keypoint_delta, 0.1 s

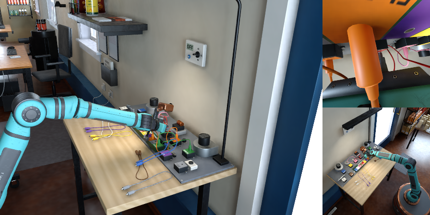R 42 746 1497, 53 50 68, -79 0 61, 13. Camera 802, 1 38 93, 100 -2 0

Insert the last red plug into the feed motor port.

R500501500491496510511496495
